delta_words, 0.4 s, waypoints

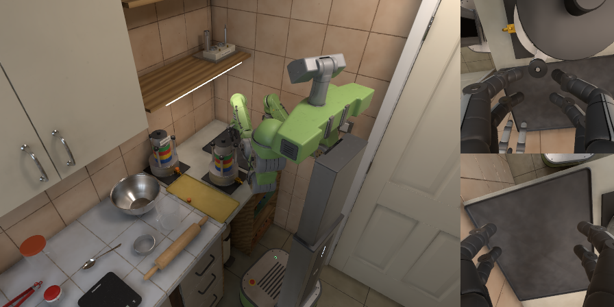R 234 1031 1419, 0 100 0, -76 0 -65, 105, tips 19 -61 146, 18 61 146, -18 61 147, -18 -61 147. L 46 969 1304, 0 100 0, -72 0 70, 36, tips 19 26 147, 18 -26 147, -18 -26 146, -18 26 147. Base. Camera 1221, 0 63 77, 100 0 0

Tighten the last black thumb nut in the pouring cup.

R right 0 tipaway 0 open 1t500500500i500500501m500500500r500499500 L left 1 down 17 near 1 tipaway 0 close 13t500491500i500508500m500508500r500492500 B500500500
